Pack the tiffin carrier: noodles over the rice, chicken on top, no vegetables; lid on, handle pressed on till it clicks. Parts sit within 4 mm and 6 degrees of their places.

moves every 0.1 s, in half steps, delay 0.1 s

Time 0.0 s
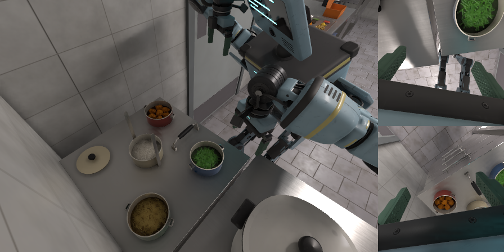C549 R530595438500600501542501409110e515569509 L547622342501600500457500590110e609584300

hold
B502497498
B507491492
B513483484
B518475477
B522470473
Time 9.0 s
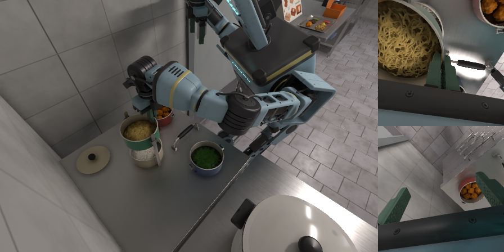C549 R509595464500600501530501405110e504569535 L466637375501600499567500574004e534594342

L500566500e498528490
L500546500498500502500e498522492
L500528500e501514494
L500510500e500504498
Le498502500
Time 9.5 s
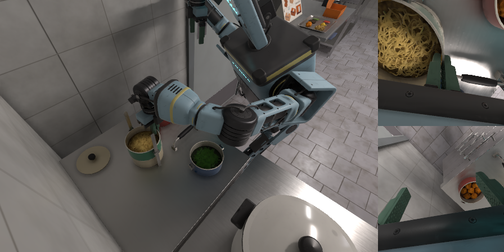C549 R509595464500600501530501405110e504569535 L466653375500600499567501575004e534601339

hold
hold
L500510500502502500516
hold
L500506500500500500500
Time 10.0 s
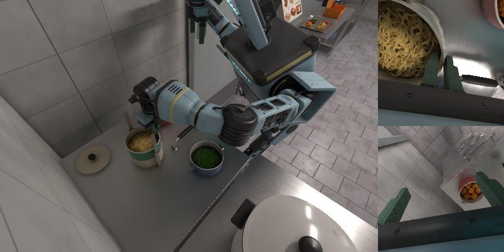C549 R509595464500600501530501405110e504569535 L466654375500600500567500574018e534601339

hold
L500494500
L500472500
L500442500
L500412500e501456516
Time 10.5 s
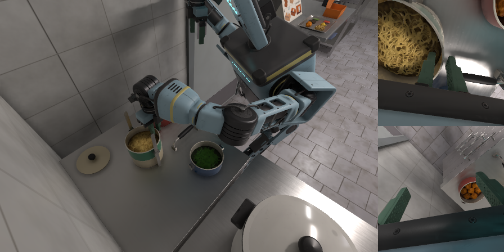C549 R509595464500600501530501405110e504569535 L466650375500600499567500574020e534601339

L500394502e501444524
L500390502
L500396502
L500420500
L500446500
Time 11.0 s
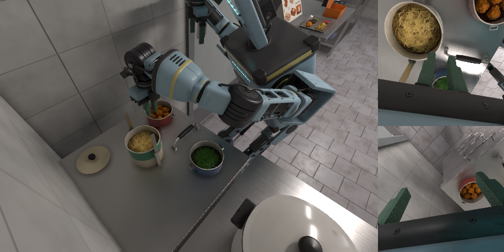C549 R509595464500600501530501405110e504569535 L466623375500600500567500574020e535588345

L500472500
hold
hold
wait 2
B500500501
B502501508
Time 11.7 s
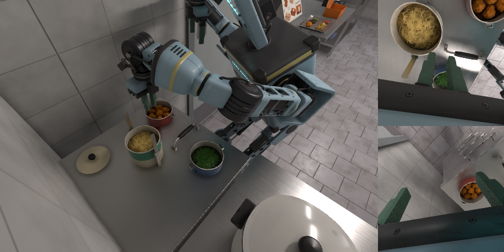C549 R509595464500600501530501405110e504569535 L466618375500600499567500574020e535585348

B506502520
B511503535
B516505548
B519506560
B521507568
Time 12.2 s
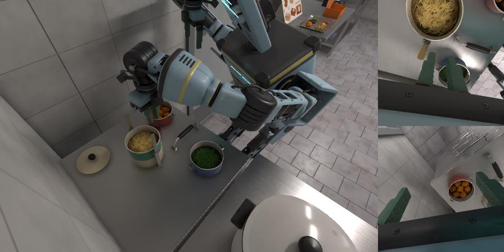C549 R503595450500600501541501409110e492569523 L472618357500600499558501581020e541585339

L502500498 B522508573
B522508574
B521507570
B520507566
B518506559
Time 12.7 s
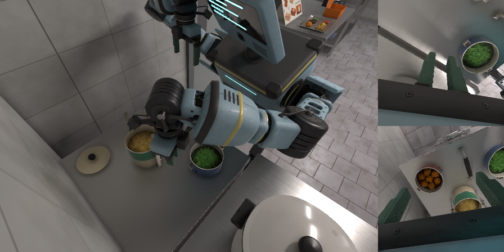C549 R497595416500600501564501423110e467569485 L492618318500600500534500594020e563585320

B515505547
B511503534
B506502520
hold
hold
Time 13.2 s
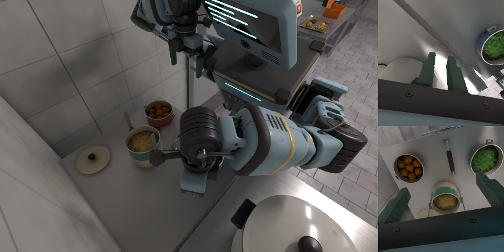C549 R498595398500600501574501433110e458569458 L506618300500600500521500598020e578585311

hold
hold
hold
hold
hold
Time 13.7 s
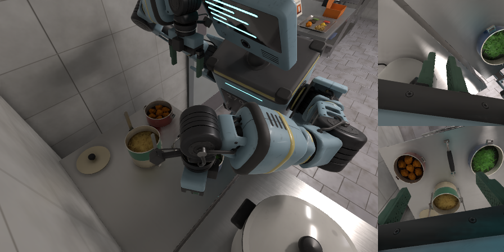C549 R498595399500600501574501432110e458569458 L505618301500600500521500598020e578585311

R485530499500520500460
R469564497500544500460e475536516
R450592497500564500460e464556522
R442610496500576500460e466558532
R442618496500580498460e472554539
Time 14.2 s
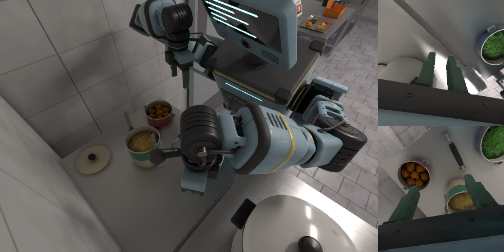C549 R490610398500600501545501411068e453576461 L506618301500600500521500598020e578585311

R442618496498582500463e477550536
R442616496498582500500e480550531
R446608498500576500500e481548527
R456584497500560500500e487536517
R471558498498542500500
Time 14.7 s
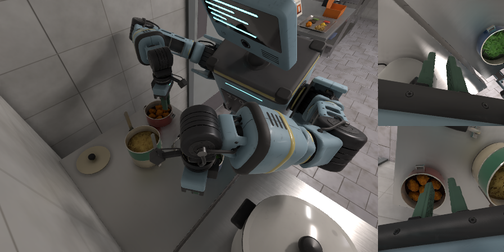C549 R475641398500600501474501403024e447590470 L505618301500600499521500598020e578585311

R485530499498522500500
hold
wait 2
R500500500
R496504501
R477518507
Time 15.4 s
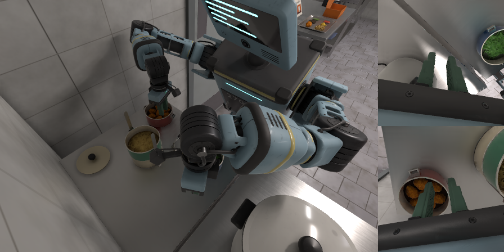C549 R472647398500600500461500408024e446593471 L506618301500600500521500598020e578585311

R454536516
R438550524502500500500
R436554524502498500500
R449554519
R468550511e500518518
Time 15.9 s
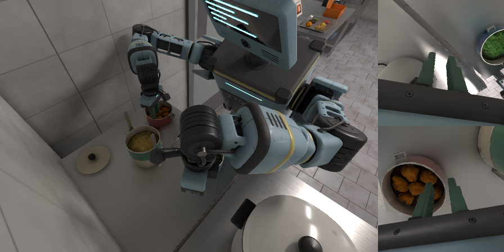C549 R460657402501600501461501408024e445601478 L505618301500600500521500598020e578585311

R485546505
R494540501500500502476
R500526500
hold
R502502500
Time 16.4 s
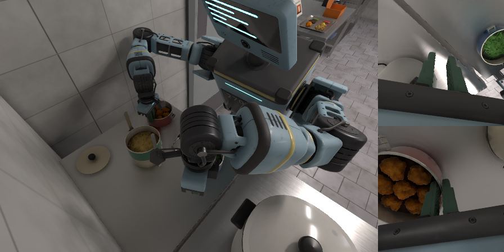C549 R456668404500600501462501408004e445605480 L506618301500600500521500598020e578585311

hold
hold
R500472500
R502438498
R507408486500504500500
R512392473500508500500e505450468
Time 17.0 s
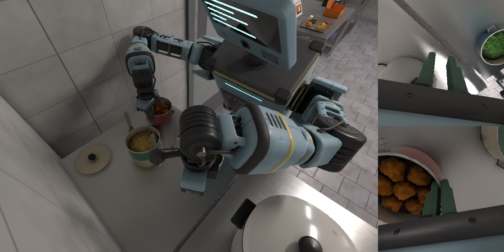C549 R456660404500600501461500408004e445603481 L505618301500600500521500598020e578585311

R520394451502510500500e504442446
R526402433502514498500e508438426
R532416423500518498500e513442419
R533418417500520500500e520442414
R534422415500520500500
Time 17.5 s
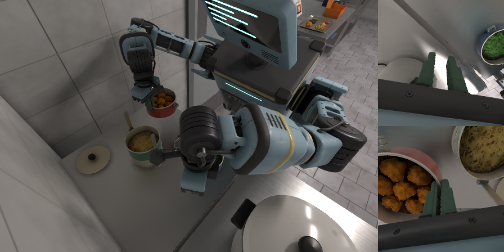C549 R462634387500600500449500414004e447589466 L505618301501600500521500598020e578585311

R534424415500518500500
R533426417500518500500
R532430421500518500500
R525444439500514500500
R517460457500510500500
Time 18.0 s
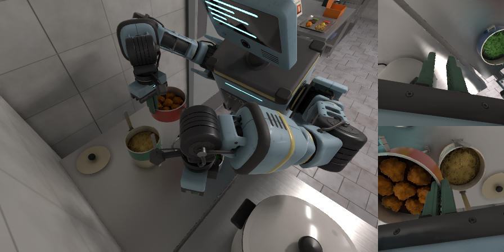C549 R471614365500600500435500424004e456576442 L506618301500600500521500598020e578585311

R508478480
R503492495
hold
hold
R473498490502500498500e503500493
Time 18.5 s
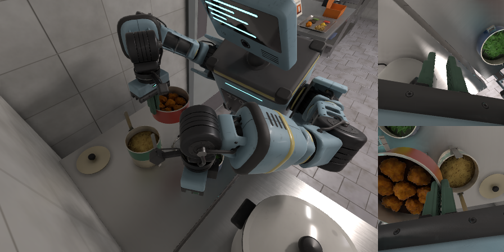C549 R472610361499600499433499426004e460574436 L505618301500600500521500598020e578585311

R444498480503500497500
R424498472
R417500469502502500500
R417500469502502500500
R419504469
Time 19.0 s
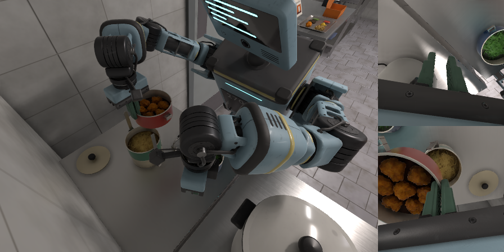C549 R455610355501600501432501427004e460576430 L505618301500600500521500598020e578585311

R438524477
R460544486
R480552494
R496552499
R502542500
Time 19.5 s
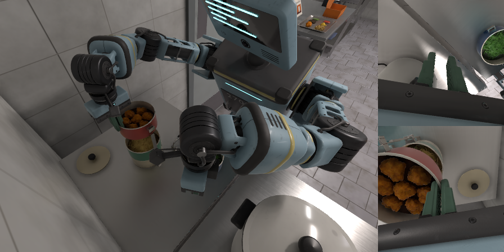C549 R443620350500600501432501427004e461583423 L505618301500600500521500598020e578585311

R502530502
R502514502
hold
R500498500502502498500
hold
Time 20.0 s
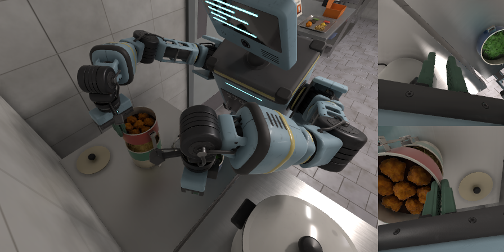C549 R443626350500600501432501427004e458586425 L505618301500600500521500598020e578585311

hold
R502522502e497502507
R502548502
R500554502
R500546500
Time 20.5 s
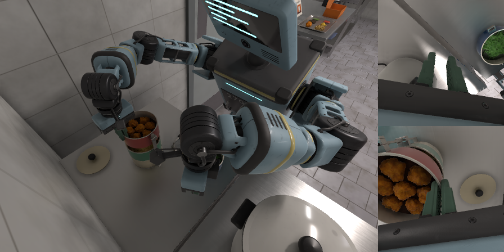C549 R444633350501600501432501427004e457587425 L506618301500600500521500598020e578585311

R500532500
R502520502
R500508502
hold
hold
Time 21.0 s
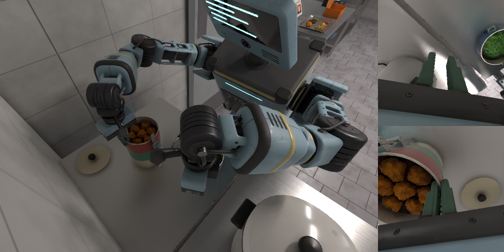C549 R443639350500600501432501427004e455590426 L506618301500600500521500598020e578585311

R500506502500500500516
hold
hold
hold
R500496500
R498470500
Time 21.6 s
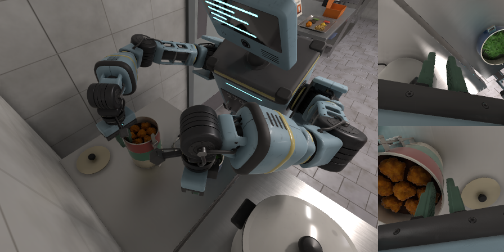C549 R443639350500600501432501427020e455591427 L506618301500600500521500598020e578585311

R490442500498506500500
R457436501490526500500
R421454503480548500525
R396496502473562500500
R390538504471566496500
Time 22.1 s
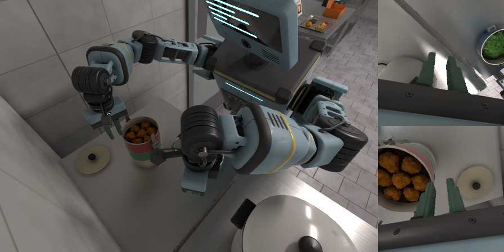C549 R435628351499600494419496441020e456587428 L506618301500600500521500598020e578585311

R392564503470566494500
R397572504472562492500
R402574503471558490500
R407570504473552488500
R427556504477542489500
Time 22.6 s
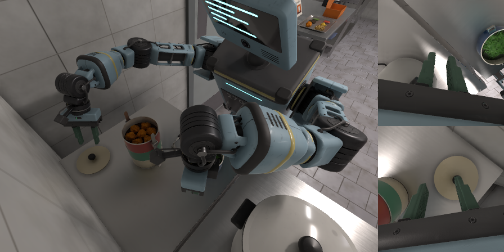C549 R406643352494595469400493499045e448599436 L506618301500600500521500598020e578585311

R451538503484528493500
R475520499493514497500
R492506500498504498500
R502500498
hold
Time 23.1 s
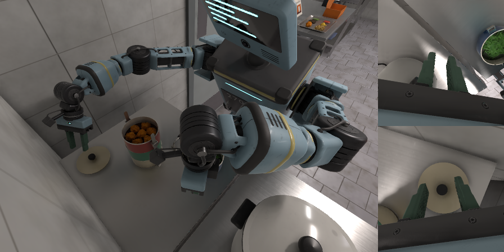C549 R395652353491591459402501522045e447606437 L506618301500600500521500598020e578585311

R502504502
R506522509e495498522
R510542518
R513558524500500502500
R515564521
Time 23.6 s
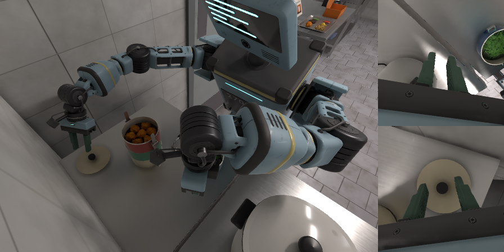C549 R396657355491591459402500521045e445606441 L506618301500600500521500598020e578585311

R508558510502500500500
R504546499
R500538490
R497532488500500500460
R498520490500500500460
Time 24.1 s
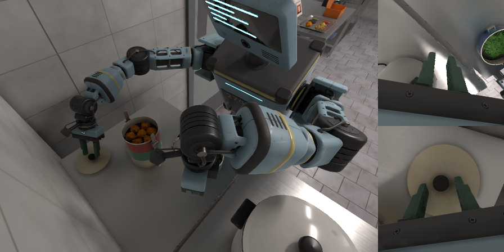C549 R398671357491591460402500521045e444612444 L506618301500600500521500598020e578585311

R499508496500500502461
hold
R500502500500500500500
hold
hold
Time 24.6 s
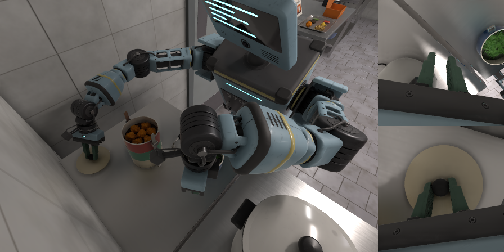C549 R397674355491591460402500521026e444614442 L506618301500600499521500598020e578585311

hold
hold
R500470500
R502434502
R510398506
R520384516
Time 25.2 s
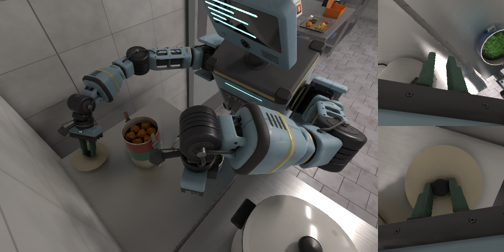C549 R398665356491591460402499521027e444610443 L505618301500600500521500598020e578585311

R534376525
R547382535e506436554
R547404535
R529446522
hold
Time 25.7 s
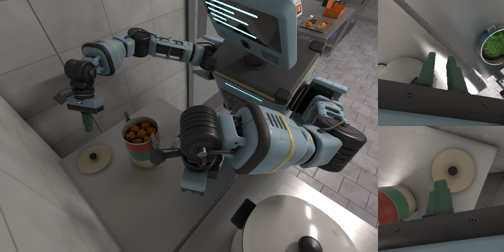C549 R408635363490591460402499522000e445595454 L506618301500600500521500598020e578585311

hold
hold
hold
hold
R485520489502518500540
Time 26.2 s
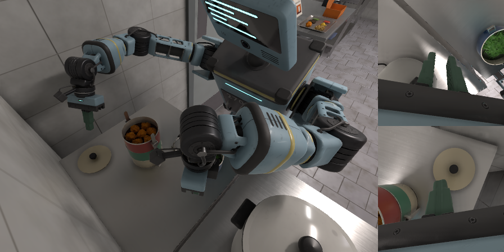C549 R408635363491591460402500522000e445595455 L506618301500600500521500598020e578585311

R466544477502538500540
R453562465500552498539
R449568462498558498500
R458556468498550500500
R471540478498536502500
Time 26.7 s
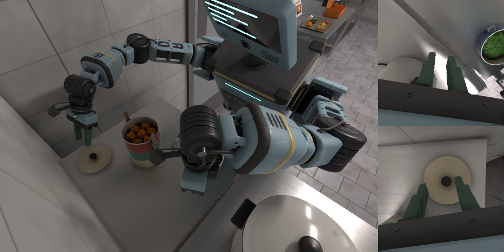C549 R398648356477591466418500558045e446598445 L505618301500600499521500598020e578585311

R485518489498520502500
hold
R498500500
hold
R500504502
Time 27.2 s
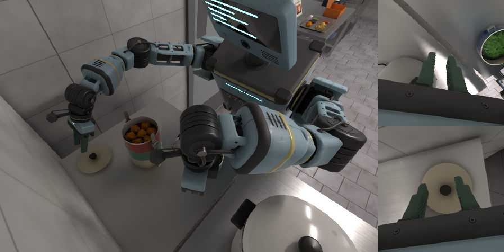C549 R395652354471591469426500567045e447600440 L506618301500600499521500598020e578585311

R508520508
R516542517
R519558520
R516562519502500500500
R510558510e497510507
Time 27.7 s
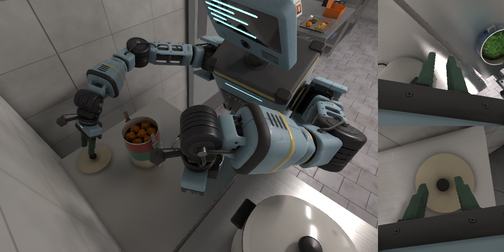C549 R398661357471591469426500567045e445602445 L506618301500600500521500598020e578585311

R502548500e499512494
R496538491
R492532490500500500460
R494524493500502500460
R497506497500502500460
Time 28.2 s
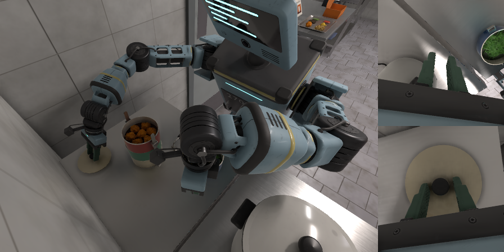C549 R398673357472591470426499567032e445606443 L506618301500600500521500598020e578585311

R500500500
hold
hold
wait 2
R500470500
R500436502500498500500
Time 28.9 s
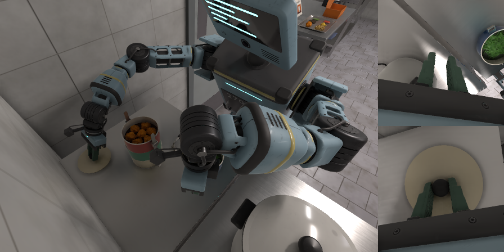C549 R398673357471591470427499568026e445607442 L506618301500600500521500598020e578585311

R509402504500492500500
R521388510502484500500
R534380515502474500500
R547384518502464500500
R555386525502458498500e507458539
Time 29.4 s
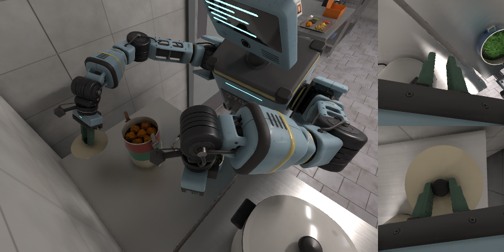C549 R403645359476591467417499556026e446597448 L506618301500600500521500598020e578585311

R561392525500454498500e509460539
R563396527498450498500
R563406527498452500500
R557436524496458501500
R543468519496466501500
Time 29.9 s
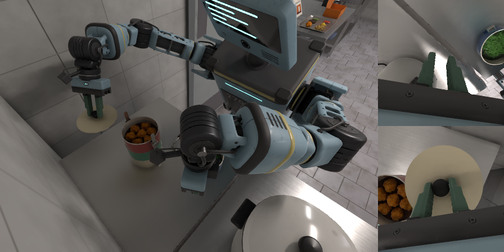C549 R419618366493591460401500517026e448588459 L506618301500600500521500598020e578585311

R523488511498480498500
hold
R502500500500498500500
hold
R500500500
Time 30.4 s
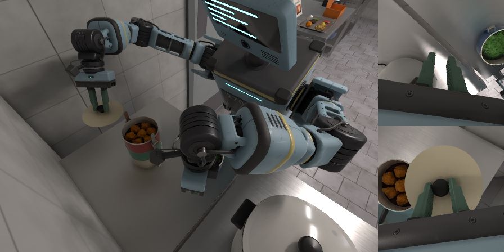C549 R424616368498591458400500504026e448588462 L505618301500600500521500598020e578585311

hold
hold
hold
R500500498
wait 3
R532500495
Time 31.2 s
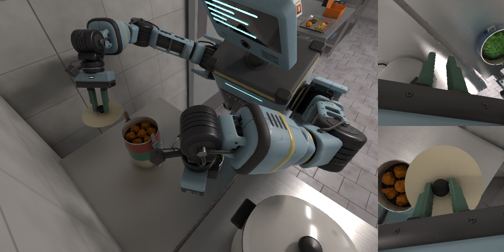C549 R424616367498591458400500504026e448588462 L506618301500600500521500598020e578585311

R565500488
R587500485502502500500e507484503
R595500483e505488495
R597502483502500500500e501496487
R586510483e503494485
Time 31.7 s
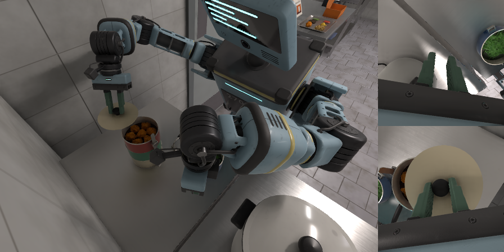C549 R441616364498591458400500505026e448586462 L506618301500600500521500598020e578585311

R559530489e500502490
R534550495
R512556497
R502550500
R498540500
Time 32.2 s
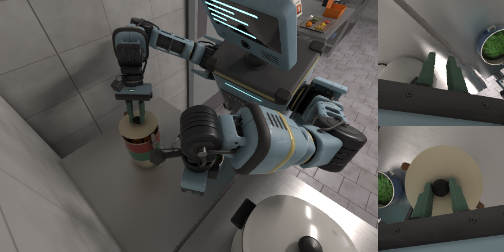C549 R455625361498591459400500505026e448588461 L506618301500600500521500598020e578585311

R500528500
R500514500
hold
hold
R500504500502500500519
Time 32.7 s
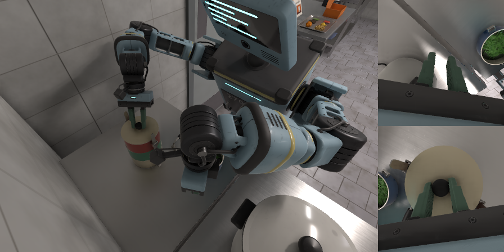C549 R454631361498591458400500505026e447591461 L506618301500600500521500598020e578585311

hold
hold
hold
R500486502
R500460502500502500500
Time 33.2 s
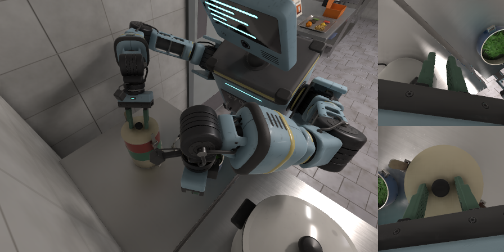C549 R454632361498591459400500505045e447591461 L506618301500600500521500598020e578585311

R523450509507514496500e514464491
R563462525522532487500
R592488535531546483500e517466464
R601518539535552484500e513478458
R592550537534548486500e513484458
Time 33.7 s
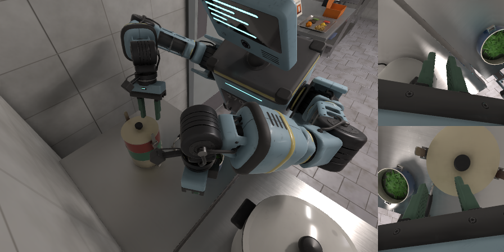C549 R469624367498597475405506531045e450583457 L506617301500600499521500598020e578585311

R574576529526540490500
R560592524521534493500
R549596520518528496500
R538584516514520497500
R527560510510514498500
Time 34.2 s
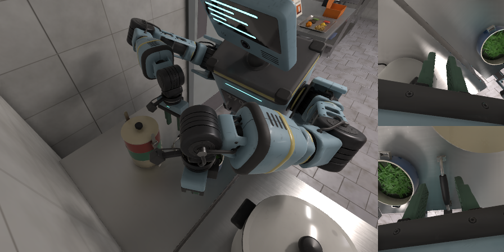C549 R487645374500600496421502561045e451583446 L506618301500600500521500598020e578585311

R516536507506508499500
R507514503502504500500
hold
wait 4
R500498500
hold
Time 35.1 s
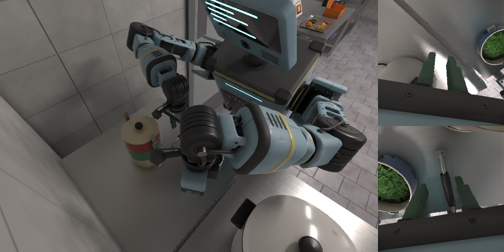C549 R489652375500600500424500566045e451585442 L506618301500600500521500598020e578585311

hold
hold
R512516516e501496504
R521532532
R527542539500500502500
R525546540
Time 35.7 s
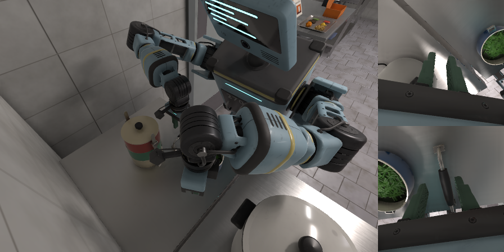C549 R492655378500600500424500565045e451585443 L506618301500600500521500598020e578585311

R521544528
R512542518
R506540507
R500534502500500500460
R500520500500500500460
